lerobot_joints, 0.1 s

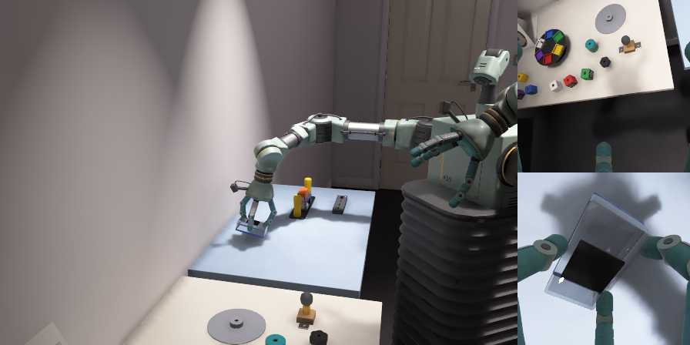R joints 92 45 -100 80 -122 87 -46, 616 -340 862, 21 -5 -98, -54 -84 -7, 68, tips 0 -44 146, 36 22 146, -35 21 146. L joints 100 64 -45 140 -129 117 -72, 411 246 1177, 74 -23 -63, -31 -95 -2, 142, tips 0 82 147, 71 -41 147, -71 -41 147. Torso joints 305. Base. Camera 1085 1070 1483, -31 -90 -29, -94 33 -1
{"right_j1.pos": 92.1, "right_j2.pos": 45.4, "right_j3.pos": -100.2, "right_j4.pos": 79.6, "right_j5.pos": -122.1, "right_j6.pos": 87.4, "right_j7.pos": -46.3, "right_grip.pos": 48, "right_thumb_x.pos": 0.0, "right_thumb_y.pos": -43.6, "right_thumb_z.pos": 146.4, "right_index_x.pos": 35.7, "right_index_y.pos": 21.7, "right_index_z.pos": 146.0, "right_middle_x.pos": -34.7, "right_middle_y.pos": 21.2, "right_middle_z.pos": 145.9, "left_j1.pos": 99.6, "left_j2.pos": 64.2, "left_j3.pos": -44.8, "left_j4.pos": 140.1, "left_j5.pos": -129.1, "left_j6.pos": 116.9, "left_j7.pos": -72.1, "left_grip.pos": 100, "left_thumb_x.pos": 0.0, "left_thumb_y.pos": 82.0, "left_thumb_z.pos": 146.6, "left_index_x.pos": 71.1, "left_index_y.pos": -41.0, "left_index_z.pos": 146.5, "left_middle_x.pos": -71.1, "left_middle_y.pos": -41.0, "left_middle_z.pos": 146.5, "t1.pos": 304.7, "forward.pos": 0.0, "left.pos": 0.0, "turn_left.pos": 0.0}

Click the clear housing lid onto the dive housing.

{"right_j1.pos": 91.8, "right_j2.pos": 55.0, "right_j3.pos": -98.8, "right_j4.pos": 97.5, "right_j5.pos": -134.3, "right_j6.pos": 83.7, "right_j7.pos": -25.1, "right_grip.pos": 37, "right_thumb_x.pos": 0.0, "right_thumb_y.pos": -36.7, "right_thumb_z.pos": 145.4, "right_index_x.pos": 31.7, "right_index_y.pos": 15.7, "right_index_z.pos": 145.0, "right_middle_x.pos": -31.6, "right_middle_y.pos": 16.7, "right_middle_z.pos": 145.0, "left_j1.pos": 99.6, "left_j2.pos": 64.1, "left_j3.pos": -44.9, "left_j4.pos": 140.1, "left_j5.pos": -129.2, "left_j6.pos": 117.0, "left_j7.pos": -72.1, "left_grip.pos": 100, "left_thumb_x.pos": 0.0, "left_thumb_y.pos": 82.0, "left_thumb_z.pos": 146.6, "left_index_x.pos": 71.1, "left_index_y.pos": -41.1, "left_index_z.pos": 146.5, "left_middle_x.pos": -71.1, "left_middle_y.pos": -41.0, "left_middle_z.pos": 146.5, "t1.pos": 304.7, "forward.pos": 0.1, "left.pos": 0.1, "turn_left.pos": 0.0}
